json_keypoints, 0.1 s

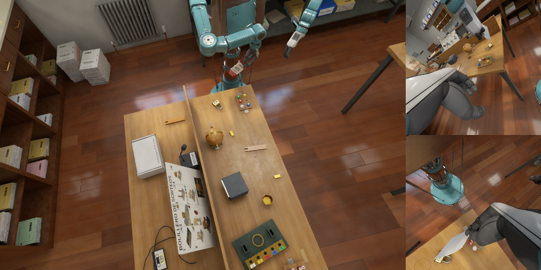R 349 -100 237, 0 -71 -71, 0 71 -71, 0, tips 12 46 122, 21 45 124, 2 49 123. L 395 195 218, 0 0 -100, -47 88 0, 39, tips 15 -20 124, 21 -74 125, 4 -74 125. Base. Camera 1226 -659 1311, -44 10 -89, 41 91 -10
{"right": {"points": [349.5, -15.5, 321.6, 349.1, -107.3, 243.6, 349.2, -93.2, 229.5], "thumb": [12.1, 45.7, 121.9], "index": [20.9, 44.8, 123.7], "middle": [2.1, 48.9, 122.6]}, "left": {"points": [394.6, 195.0, 337.8, 380.7, 221.6, 217.9, 408.5, 169.1, 217.7], "thumb": [15.4, -19.7, 124.2], "index": [21.3, -74.3, 125.0], "middle": [4.1, -74.1, 125.0]}, "base": [0.0, 0.0, 0.000]}

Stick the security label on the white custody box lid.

{"right": {"points": [350.2, -14.1, 321.5, 349.7, -106.0, 243.7, 349.7, -91.9, 229.5], "thumb": [22.8, 59.3, 116.2], "index": [19.2, 33.2, 118.5], "middle": [5.1, 40.9, 118.6]}, "left": {"points": [395.3, 196.1, 337.3, 381.1, 222.6, 217.4, 409.0, 170.0, 217.3], "thumb": [15.2, -19.4, 124.3], "index": [21.4, -74.3, 125.0], "middle": [4.1, -74.2, 125.0]}, "base": [-4.8, -6.5, 0.010]}
